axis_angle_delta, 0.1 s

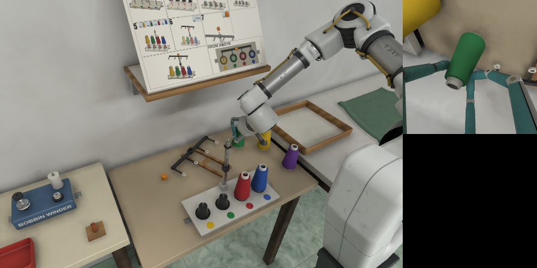R 627 -149 99, 67 -18 -72, 26 97 0, 24, tips 0 -45 199, 4 4 198, -4 3 198. Camera -61 409 787, 68 -38 -63, -48 -88 2

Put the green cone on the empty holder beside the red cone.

position: -3.8 2.2 2.5; rotation: -0.50 -0.85 -0.16 6.0; gripper: 3.4; thumb: 0.0 2.1 -0.3; index: -2.4 -1.5 -1.2; middle: 2.4 -1.5 -1.2
